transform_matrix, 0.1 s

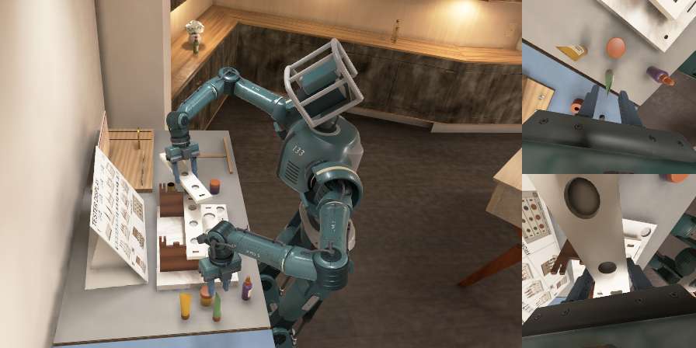R 457 -133 161, -14 31 -94, -92 -40 0, 58. L 385 346 112, 0 1 -100, -94 -33 0, 36. Base. Camera 526 1268 1188, -19 -79 -58, -98 17 10
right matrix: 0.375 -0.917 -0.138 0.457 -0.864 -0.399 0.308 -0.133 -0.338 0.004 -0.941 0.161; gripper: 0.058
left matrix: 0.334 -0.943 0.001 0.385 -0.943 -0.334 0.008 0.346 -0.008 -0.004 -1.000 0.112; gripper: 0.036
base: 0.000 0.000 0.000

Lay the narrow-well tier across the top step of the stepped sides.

right matrix: 0.275 -0.956 -0.102 0.470 -0.900 -0.293 0.322 -0.082 -0.338 0.004 -0.941 0.173; gripper: 0.048
left matrix: 0.335 -0.942 0.003 0.385 -0.942 -0.335 0.008 0.346 -0.007 -0.005 -1.000 0.112
